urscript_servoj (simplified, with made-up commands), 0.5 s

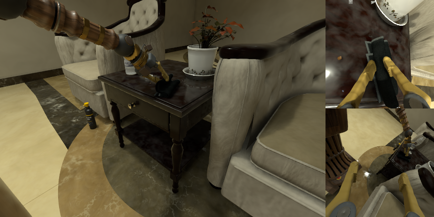R joints 138 5 13 91 45 -67 41, 458 -30 821, -25 77 -58, 88 43 19, 100. L joints 78 65 78 68 127 25 12, 602 486 592, 67 -25 -70, 34 -74 59, 19. Torso joints 137. Camera 150 62 805, 63 60 -50, 68 -73 -1
right: servoj([2.4050, 0.0805, 0.2310, 1.5850, 0.7897, -1.1734, 0.7082])
right: rq_move(0)
left: servoj([1.3553, 1.1409, 1.3563, 1.1846, 2.2134, 0.4325, 0.2077])
left: rq_move(205)
set_torso([0.137])

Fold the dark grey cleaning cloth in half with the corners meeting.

left: servoj([1.4165, 1.1900, 1.3182, 1.2339, 2.1493, 0.4587, 0.2615])
left: rq_move(188)
